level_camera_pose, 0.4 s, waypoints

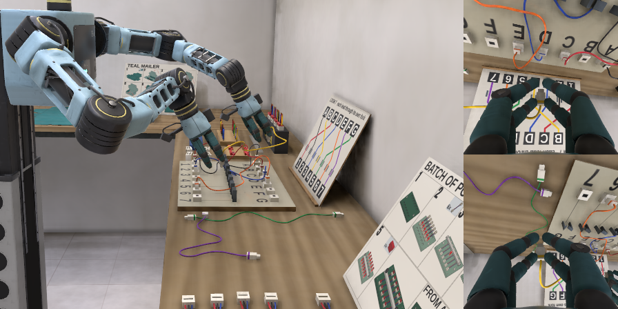R -37 345 1364, 47 87 13, -26 0 97, 3, tips 19 -10 131, 19 10 131, -19 13 132, -19 -13 132. L 106 340 1673, 48 87 13, -26 0 96, 3, tips 19 10 131, 19 -10 131, -19 -13 132, -19 13 132. Base. Camera 509, 1 24 97, 100 -3 0
R491586591547587513474500597003t500500500i500500500m500500500r500500500 L527585668548587513474500596003t500500500i500500500m500500500r500500500 B500500500

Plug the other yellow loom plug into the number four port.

Rm500463475r500537475 L527585668548587513474500596004i500499500m500537475r500463475 B495515492
